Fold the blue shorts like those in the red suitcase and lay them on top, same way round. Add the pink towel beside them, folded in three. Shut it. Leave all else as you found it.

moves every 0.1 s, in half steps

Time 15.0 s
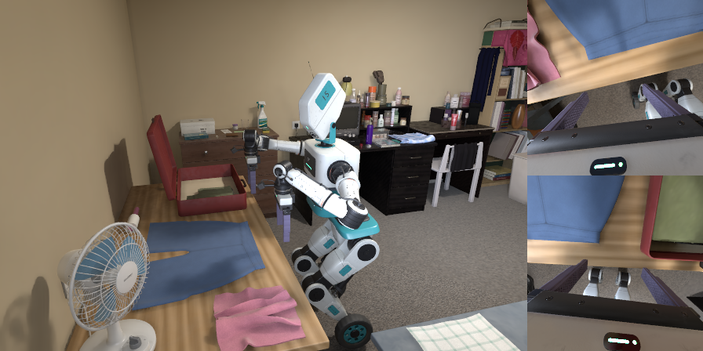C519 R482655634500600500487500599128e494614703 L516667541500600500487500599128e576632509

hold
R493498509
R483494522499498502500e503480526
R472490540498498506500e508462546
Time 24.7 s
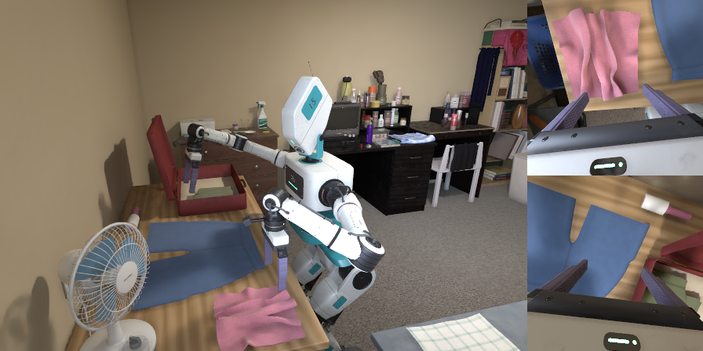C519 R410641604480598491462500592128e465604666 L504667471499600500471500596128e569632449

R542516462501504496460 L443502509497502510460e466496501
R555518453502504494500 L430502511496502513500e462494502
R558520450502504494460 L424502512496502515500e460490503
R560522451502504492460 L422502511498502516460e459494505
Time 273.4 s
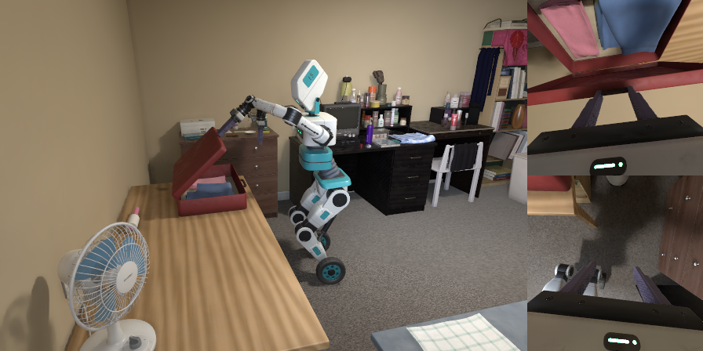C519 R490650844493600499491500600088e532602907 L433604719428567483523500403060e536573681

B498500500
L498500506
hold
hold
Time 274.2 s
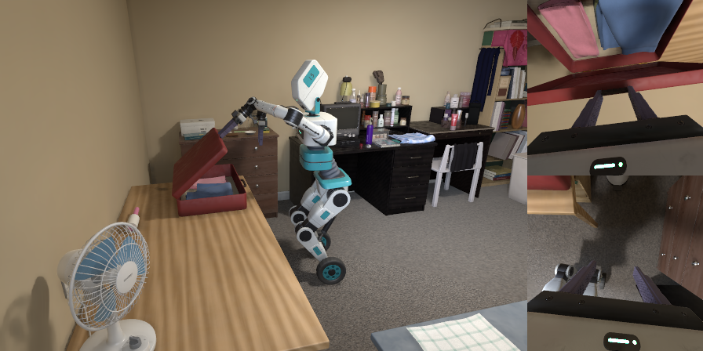C519 R490650845493600499491500600088e532602907 L435606719426564482523500403060e538574679

L525528507498500506500
L529532508498500506500
L531536509498500508500
L529538508498500508500
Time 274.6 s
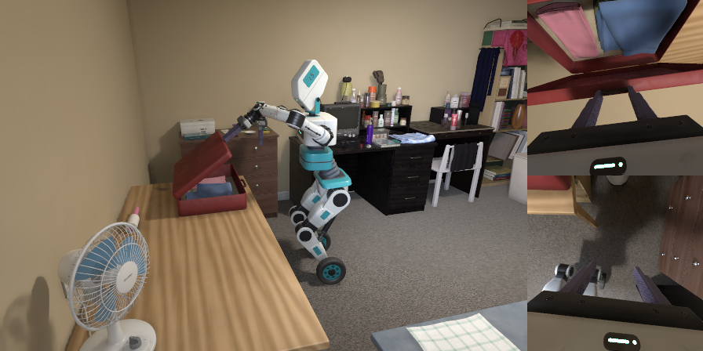C519 R490650844493600499491500600088e532602907 L441613720421558481523501403060e540577674

L527538508498500508500
L527540508496500507500
L525540507496500507500
L523540507496500507500
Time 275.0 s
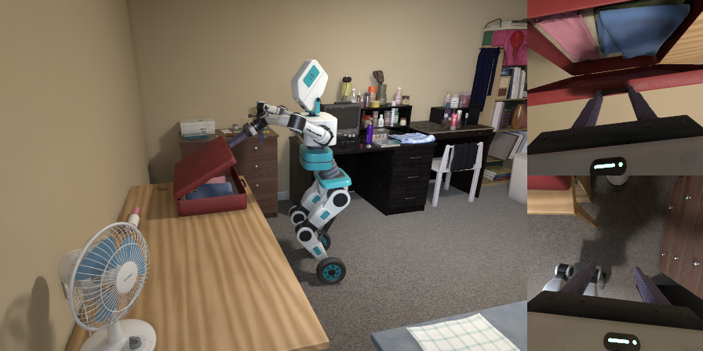C519 R490650844493600499491500600088e532602907 L446622722417552480523500403060e541580671

L523540507497500510500e497512495
L521542506497500510500e495514496
L519542506498500508500e490518499
L519544506498500508500e487520501
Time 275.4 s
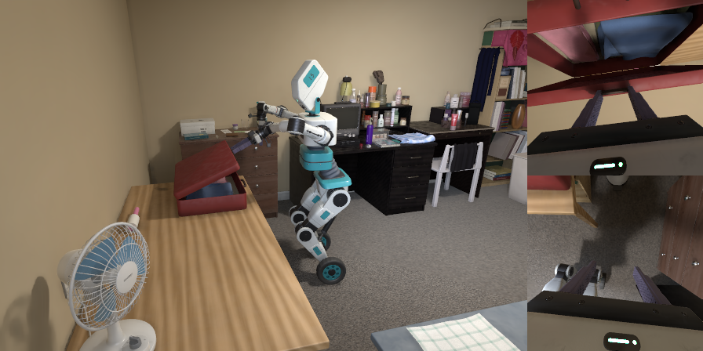C519 R490650845493600499491500600088e532602907 L451631723413544479523500403060e540584670

L517544505498500508500
L515544504498500508500
L515546504498500508500
L513546504498500508500
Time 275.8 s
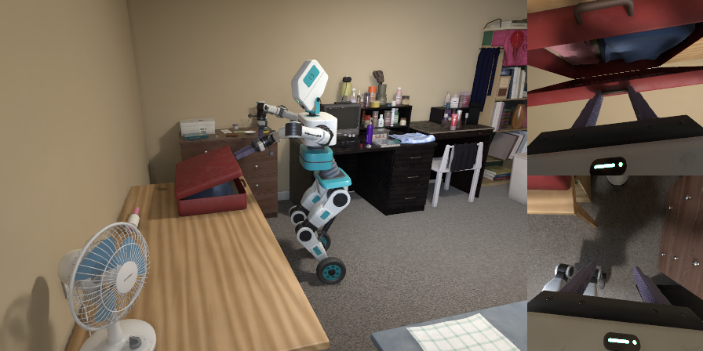C519 R490650845493600499491500600088e532602907 L455640724410537479523500403060e536590670

L512546503498500508500
L510546503498500508500
L510548503498500508500
L508546502498500508500
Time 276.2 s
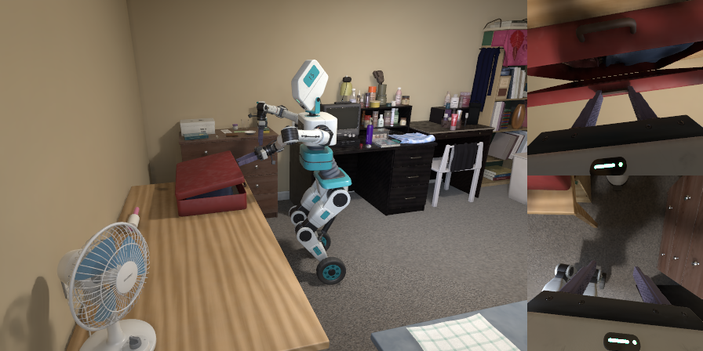C519 R490650845493600499491500600088e532602907 L458650724407530478523500403060e532598672

L505540504498500506500
L503532503498500506500
L501524502499500504500e493530504
L499516502499500502500e499528498
